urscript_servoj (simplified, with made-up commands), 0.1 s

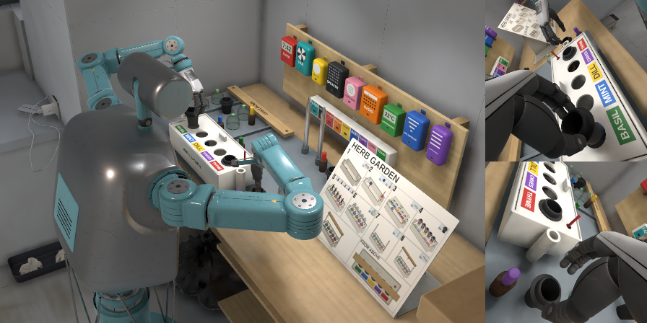R joints 107 46 -88 129 78 -58 27, 445 -68 97, 1 0 -100, 50 86 0, 58, tips 15 10 124, 24 83 125, 7 83 125. L joints 128 85 -98 112 124 -78 -47, 427 334 160, 0 1 -100, -26 97 1, 34, tips 15 -21 124, 24 -70 125, 7 -70 125. Torso joints 172. Base. Camera -351 -1320 1193, 42 71 -57, 86 -50 1
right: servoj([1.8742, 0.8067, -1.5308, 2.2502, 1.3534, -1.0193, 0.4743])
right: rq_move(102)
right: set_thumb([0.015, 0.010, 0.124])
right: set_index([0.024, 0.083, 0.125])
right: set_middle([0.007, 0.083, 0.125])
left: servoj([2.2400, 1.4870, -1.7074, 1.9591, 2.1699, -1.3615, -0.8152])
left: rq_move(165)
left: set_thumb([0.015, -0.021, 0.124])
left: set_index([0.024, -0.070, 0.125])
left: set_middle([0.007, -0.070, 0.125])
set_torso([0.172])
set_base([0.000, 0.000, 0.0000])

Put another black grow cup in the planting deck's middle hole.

right: servoj([1.8742, 0.8035, -1.5307, 2.2442, 1.3545, -1.0194, 0.4719])
right: rq_move(101)
right: set_middle([0.007, 0.084, 0.125])
left: rq_move(205)
left: set_thumb([0.016, -0.032, 0.122])
left: set_index([0.023, -0.064, 0.124])
left: set_middle([0.007, -0.065, 0.124])
